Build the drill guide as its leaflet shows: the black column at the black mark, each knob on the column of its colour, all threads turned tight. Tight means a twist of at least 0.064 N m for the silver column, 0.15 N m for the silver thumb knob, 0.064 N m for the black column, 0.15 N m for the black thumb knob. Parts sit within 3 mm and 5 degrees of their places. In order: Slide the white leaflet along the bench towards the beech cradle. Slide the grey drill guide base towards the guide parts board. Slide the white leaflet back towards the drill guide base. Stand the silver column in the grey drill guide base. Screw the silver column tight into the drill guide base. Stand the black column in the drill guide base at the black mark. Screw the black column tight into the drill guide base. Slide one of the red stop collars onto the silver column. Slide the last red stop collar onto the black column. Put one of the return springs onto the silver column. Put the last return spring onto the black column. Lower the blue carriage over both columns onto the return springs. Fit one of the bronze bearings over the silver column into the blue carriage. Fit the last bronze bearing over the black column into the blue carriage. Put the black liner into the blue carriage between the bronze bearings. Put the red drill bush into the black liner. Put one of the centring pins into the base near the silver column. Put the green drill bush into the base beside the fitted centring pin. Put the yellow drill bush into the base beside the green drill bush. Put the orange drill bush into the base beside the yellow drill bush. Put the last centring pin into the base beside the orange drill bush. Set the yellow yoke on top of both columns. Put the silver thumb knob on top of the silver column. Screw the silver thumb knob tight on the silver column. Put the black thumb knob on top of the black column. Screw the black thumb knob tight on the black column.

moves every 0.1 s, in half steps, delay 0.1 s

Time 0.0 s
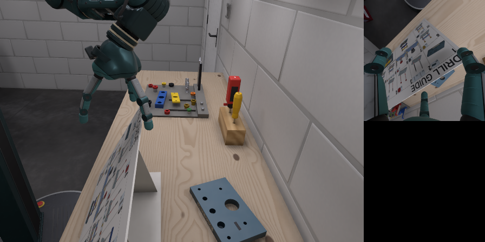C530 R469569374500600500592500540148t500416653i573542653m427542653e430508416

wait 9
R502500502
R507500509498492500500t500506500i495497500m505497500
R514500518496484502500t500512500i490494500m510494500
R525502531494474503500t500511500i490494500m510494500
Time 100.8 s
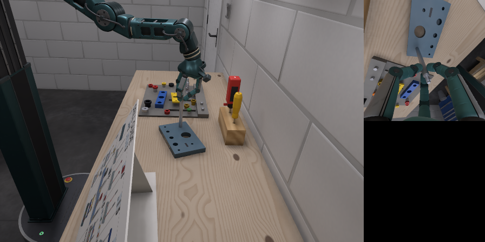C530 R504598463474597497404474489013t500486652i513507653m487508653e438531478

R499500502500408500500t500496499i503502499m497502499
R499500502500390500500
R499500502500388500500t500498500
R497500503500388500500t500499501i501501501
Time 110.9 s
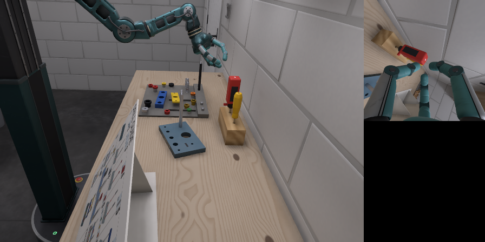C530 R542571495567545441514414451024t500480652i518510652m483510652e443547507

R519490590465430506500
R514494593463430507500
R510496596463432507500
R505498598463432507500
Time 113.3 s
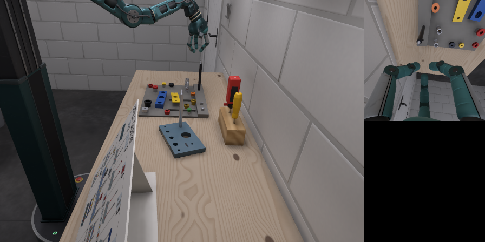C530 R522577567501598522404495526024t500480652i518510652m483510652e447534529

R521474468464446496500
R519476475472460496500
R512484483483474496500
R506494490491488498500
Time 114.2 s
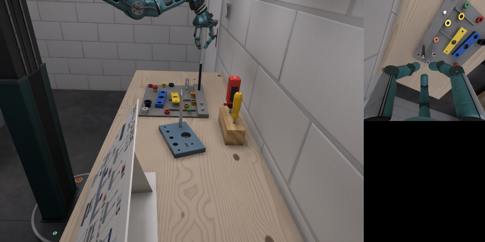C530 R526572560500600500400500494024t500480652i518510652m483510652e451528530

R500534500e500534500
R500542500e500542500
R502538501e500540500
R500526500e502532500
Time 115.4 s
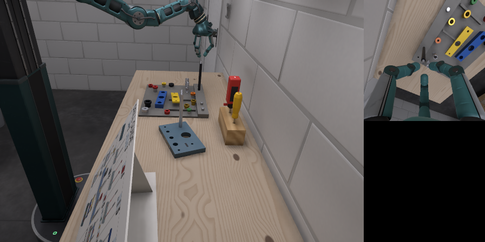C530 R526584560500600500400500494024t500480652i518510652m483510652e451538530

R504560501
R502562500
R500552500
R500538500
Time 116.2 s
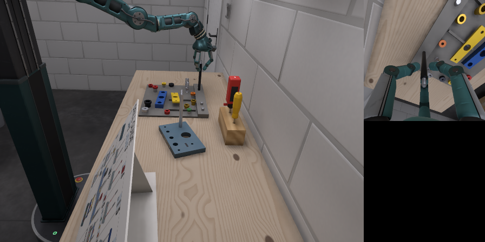C530 R527600560499600500400499494024t500480652i518510652m483510652e451538529

hold
Rt500502500i499499500m502499500
Rt500504500i497498500m504498500
hold
Rt500504500i497498500m504498500
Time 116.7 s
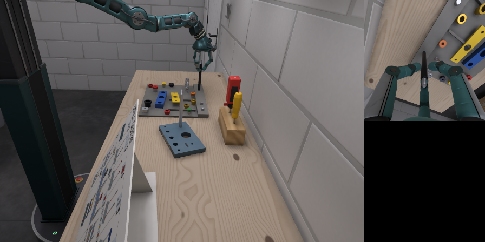C530 R527600560500600500400500494019t500483652i516509652m485509652e451538529

Rt500504500i497498500m504498500
Ri497498500m504498500
Rt500504501i497498501m505497500
Rt500499500i499499500m500500499
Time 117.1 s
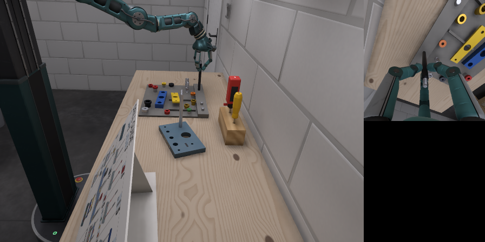C530 R527600560500600500400500494012t500487653i513508653m488507653e451538529

Rt500505497i494496496m507496495
Rt500511493i487492491m514492490
R500498500t500513493i485491490m517490490
R500486500t500509495i489493493m513492493
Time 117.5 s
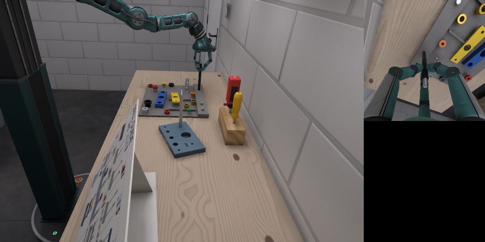C530 R527601560499600500400499494009t500488651i512507651m489506652e451538529

R500472498t500509496
R499460486500502498500
R498458466500506498500
R497468435500512500500t500511494i487492492m514492491
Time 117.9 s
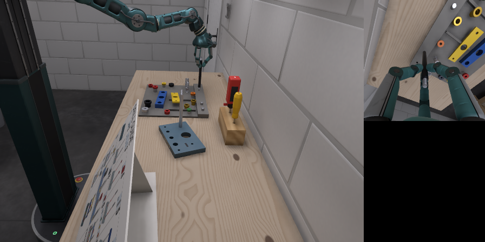C530 R527593557501600500400501496009t500488652i512507651m489506652e450541527

R496480406500516500500t500512494i485491491m516490490
R495486384500520500500t500513493i483490490m518489489
R495486376500522500500
R494484372500522500500t500513493
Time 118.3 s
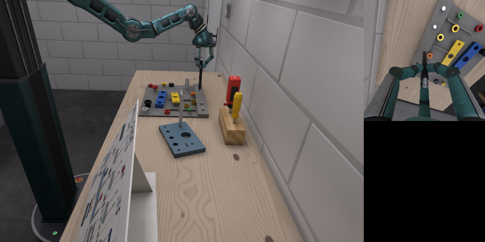C530 R526590534501600500401501510008t500488651i512507651m490506652e447551516

R493486374498522499500i483490489
R492488372498522499500
R490490373498522500500
R488494373498522500500
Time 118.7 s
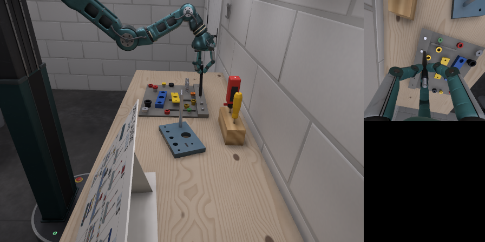C530 R525587509502600500403502524008t500488652i512507652m490506652e446555506

R486498374500520500500
R484500372500520500500
R481504375500520500500
R479508376500520502500
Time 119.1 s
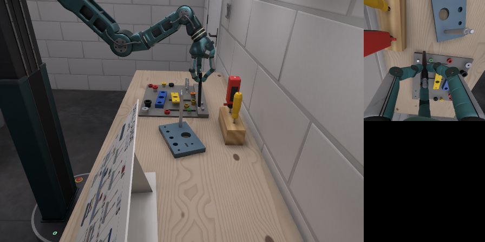C530 R522587482502600500408502539008t500488652i511507652m490506652e444557494

R477512376499518502500
R477514376498516500500
R473516379500516500500
R473518387500516502500
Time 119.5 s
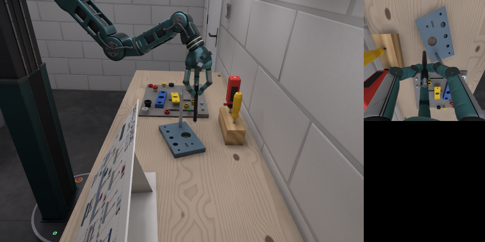C530 R516591452501600500415501552008t500488652i511507652m490506652e441558478

R476516401500514502500
R483512428500510500500
R489508453500506500500
R493504479
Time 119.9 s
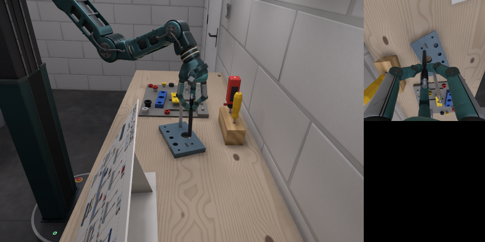C530 R512594435500600501419499559008t500488652i511507651m490506652e440556471

hold
R500498502
hold
hold
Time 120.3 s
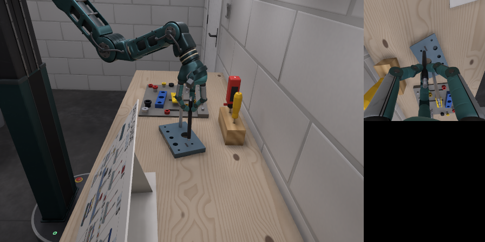C530 R512594434500600501419500559008t500488652i511507651m490506652e440556470

hold
hold
R500500500
R504502501
R508502500500502500500
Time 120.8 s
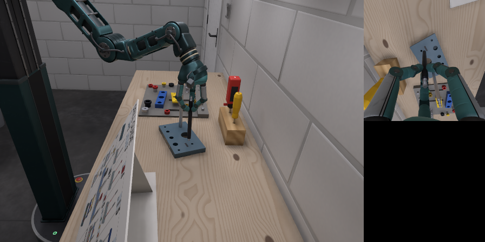C530 R512595434500600500419500559008t500488652i511507651m490506652e440556470

R510502500
R508502500
R508502500
R508504500
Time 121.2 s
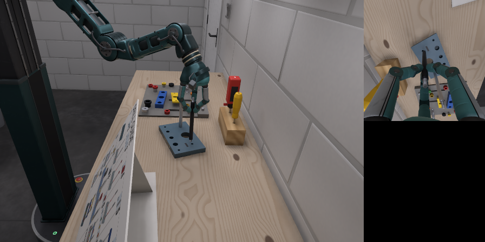C530 R514596434500600501420499560008t500488652i511507651m490506652e442555470

R506506501
R504508501
R502508500
R500508500
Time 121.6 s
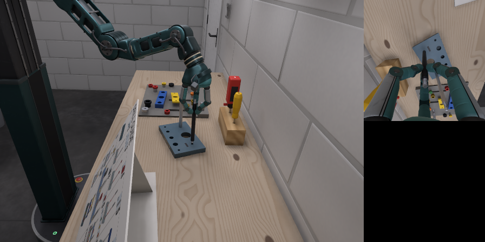C530 R515597434500600501420500560008t500488652i511507651m490506652e442554470

R498508500
R498508500
R498510500
R500498500
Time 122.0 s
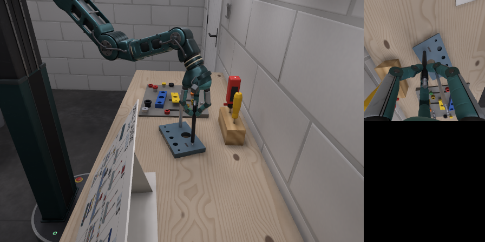C530 R515598434500600500420500560008t500488651i511507651m490506652e442554470

hold
R502500500
Ri484489490m517489489
Ri484489490m517489489
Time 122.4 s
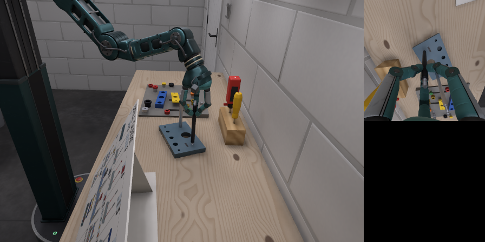C530 R516598434500600500420500560008t500488651i511507651m490506652e442554470

Ri484489490m517489489
Ri484489489m517489489
R500490500i484489489m517489489
R498480500i484489489m517489489
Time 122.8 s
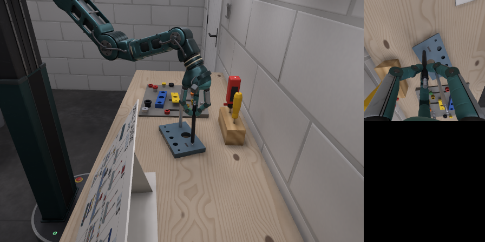C530 R515598434500600500420500560008t500488651i511507651m490506652e442554470

R492478502i484489489m517489489
R484482502i484489489m517489488
R484490502i484489489m517489488
Ri484489489m517489489
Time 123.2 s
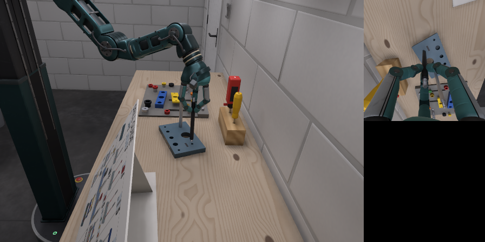C530 R514595434500600500420500560008t500488651i511507651m490506652e441555470

Ri484489489m517489489
Ri484489489m517489489
Ri484489489m517489489
Ri484489489m517489489
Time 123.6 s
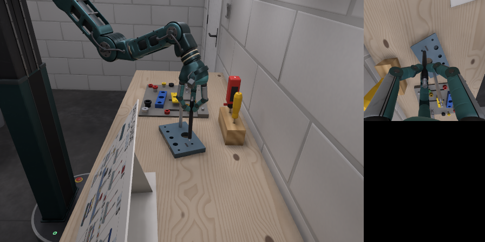C530 R513595434500600501420500560008t500488651i511507651m490506652e441556470

Ri484489489m517489489
Ri484489489m517489489
Ri484489489m517489489
R502500500502500500500i484489489m517489489
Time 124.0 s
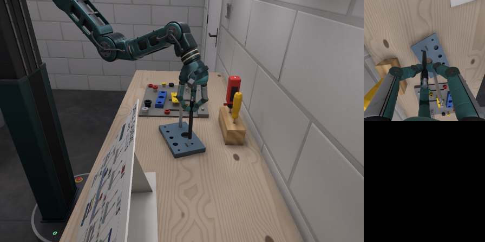C530 R513595434500600500420500560008t500488651i511507651m490506652e441556470

R506502499i484489489m517489489
R508504498502500500500i484489489m517489489
R508504498i484489489m517489489
R508506498502500500500i484489489m517488489
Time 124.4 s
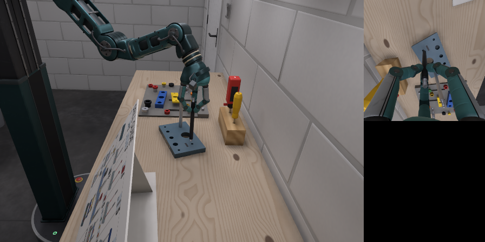C530 R514596434500600502420499560008t500488651i511507651m490506652e442554470

R506508501i484489489m517488489
R502508500i484489489m517488489
R500508500i484489489m517488489
R500508500i484489489m517488489
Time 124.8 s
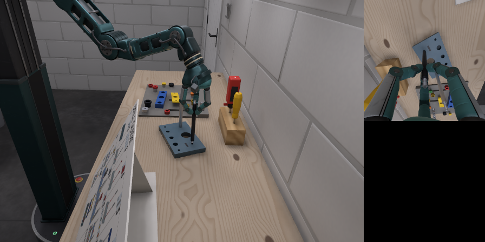C530 R515597434500600503420498560008t500488651i511507651m490506652e442554469

R500508500i484489489m517488488
R500508500i484489489m517488488
R498510500i484489489m517488488
R500498500i484489490m516488489
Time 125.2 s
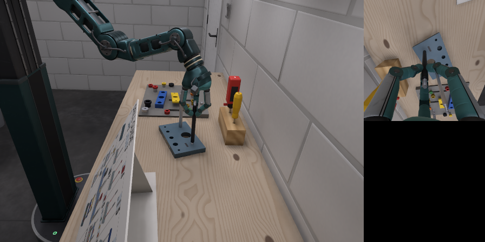C530 R515599434501600502420499560008t500488651i511507651m490506652e442554469

Ri484489490m516488489
Ri484489489m516488489
Ri484489489m516488489
Ri484489489m516488489
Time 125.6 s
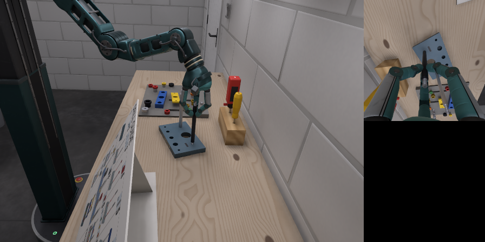C530 R516599434500600503420498560008t500488651i511507651m490506652e442554469

Ri484488489m516488489
R497494503i484488489m516488489
R498484500i484488489m516488489
R494480501i484488489m516488489
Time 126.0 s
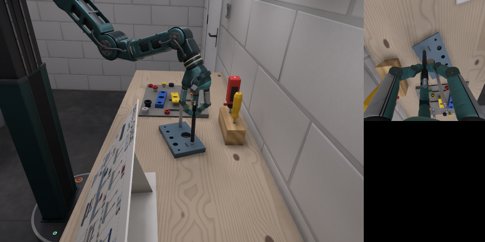C530 R515598434500600503420499560008t500488651i511507651m490506652e442554469

R488480501i484488489m516488489
R482488502i484488489m516488489
Ri484488489m516488489
R496496501i484488489m516488489
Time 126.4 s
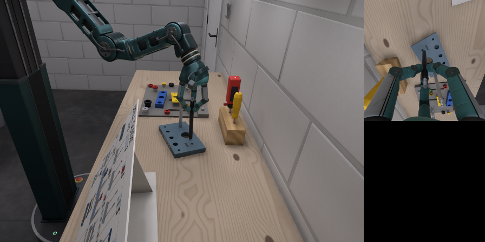C530 R512595434500600503420499560008t500488651i511507651m490506652e441556470

Ri484488489m516488489
Ri484488489m516488489
Ri484488489m516488489
Ri484488489m516488489
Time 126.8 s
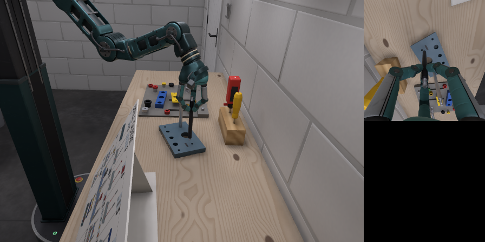C530 R513594434500600503420499560008t500488651i511507651m490506652e441555470

Ri484488489m516488489
Ri484488489m516488489
R502500500i484488489m516488489
R506502499i484488489m516488489
R508504500i484488489m516488489
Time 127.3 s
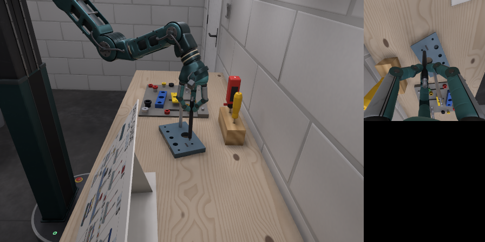C530 R513595434500600503420499560008t500488651i511507651m490506652e441555469

R508504500i484488489m516488489
R508504500i484488489m516488489
R508506500i484488489m516488489
R508506498i484488489m516488489
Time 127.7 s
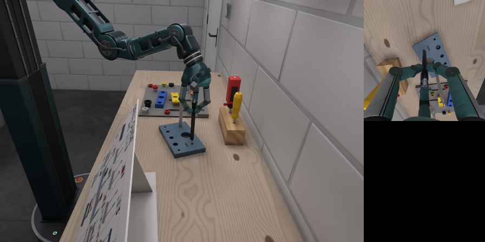C530 R515596434500600503420498560008t500488651i511507651m490506652e442554469

R504508499i484488489m516488489
R502508500i484488489m516488489
R498512500i484488489m516488489
R500510500i484488489m516488489
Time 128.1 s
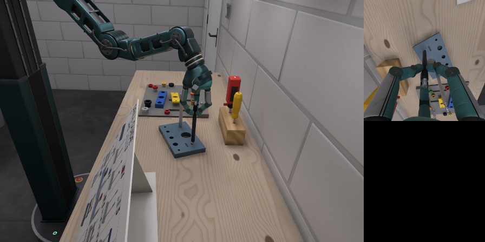C530 R516598434500600503420498560008t500488651i511507651m490506652e442554469

R500510500i484488489m516488489
R498498500i484488489m516488489
Ri485488489m516488489
Ri485488489m516488489
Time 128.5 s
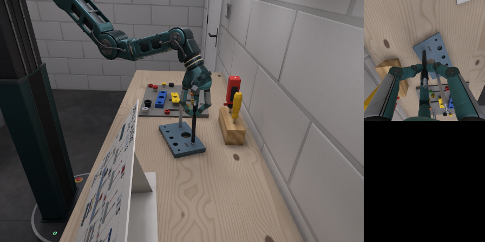C530 R515598434500600503420499560008t500488651i511507651m490506652e442554469

Ri485488489m516488489
Ri485488489m516488489
Ri485488489m516488489
R500492502i485488489m516488489
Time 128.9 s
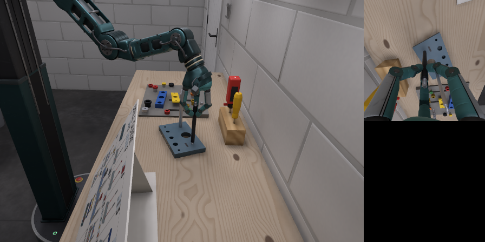C530 R516598434500600503420499560008t500488651i511507651m490506652e442554469

R500482500i485488489m516488489
R494478501i485488489m516488489
R484482502i485488489m516488489
R482488502i485488489m516488489
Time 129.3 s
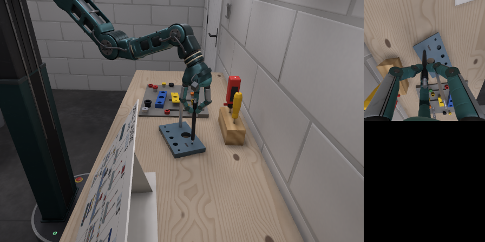C530 R514595434500600503420499560008t500488651i511507651m490506652e442554469

Ri485488489m516488489
Ri485488489m516488489
Ri485488489m516488489
Ri485488489m516488489
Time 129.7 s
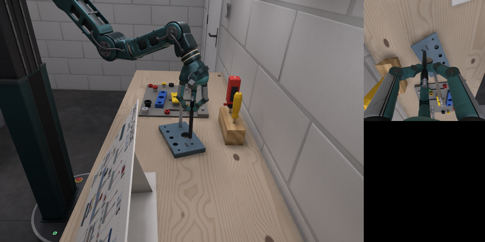C530 R513594434500600503420499560008t500488651i511507651m490506652e441555469

Ri485488489m516488489
Ri485488489m516488489
Ri485488489m516488489
Ri485487489m516488489
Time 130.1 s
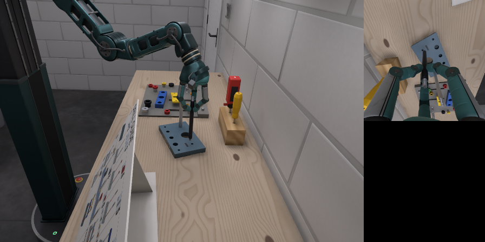C530 R513594434500600503420499560008t500488651i511507651m490506652e441555469

R502500501i485487489m515488489
R504502501i485487489m515488489
R506504501i485487489m516487489
R508506500i485487489m516487489
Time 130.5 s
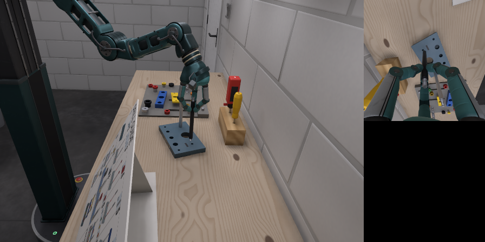C530 R514595434500600503420498560008t500488651i511507651m490506652e441555469

R507506503i485487489m516487489
R505506503i485487489m516487489
R502508501i485487489m516487489
R502508500i485487489m516487489
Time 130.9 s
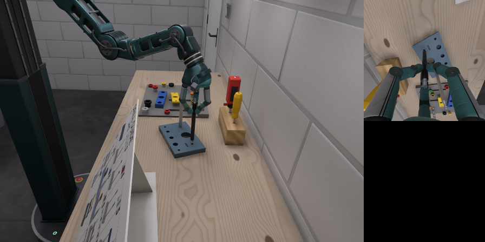C530 R515597434500600503420498560008t500488651i511507651m490506652e442554470

R500508500i485487489m516487489
R500508500i485487489m516487489
R500510500i485487489m516487489
R500508500i485487489m516487489
